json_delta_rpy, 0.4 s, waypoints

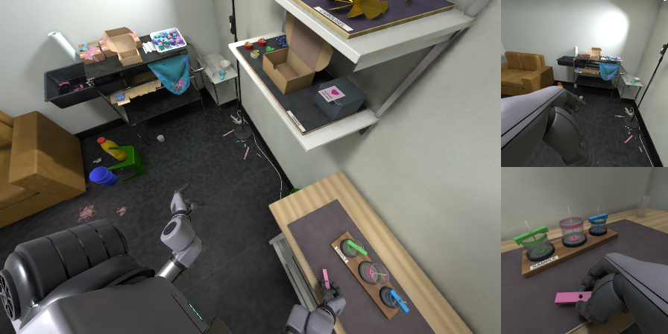R 339 -284 28, 49 38 -79, 42 -89 -16, 3, tips 13 33 124, 21 58 125, 5 44 70, -11 40 62, -27 38 56. L 229 364 217, 62 7 -78, 11 -99 -1, 96, tips 15 12 123, 26 -105 124, 5 -106 125, -16 -106 122, -40 -102 103. Base. Camera 209 41 903, 36 30 -89, 64 -77 0

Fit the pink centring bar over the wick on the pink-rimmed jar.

{"right": {"position": {"x": 24.0, "y": -21.5, "z": 63.9}, "rotation": {"roll": 0.1, "pitch": 0.0, "yaw": 8.8}, "grip": 0.00, "thumb": {"thumb_x": 3.9, "thumb_y": 16.0, "thumb_z": -5.0}, "index": {"index_x": -1.0, "index_y": -14.7, "index_z": -5.9}, "middle": {"middle_x": 0.0, "middle_y": 0.0, "middle_z": -4.1}, "ring": {"ring_x": 0.0, "ring_y": 1.0, "ring_z": -4.1}, "little": {"little_x": 0.0, "little_y": 0.0, "little_z": -2.0}}, "left": {"position": {"x": -0.1, "y": -0.2, "z": -0.1}}, "base": {"forward": -0.1, "left": 0.0, "turn_left": 0.0}}
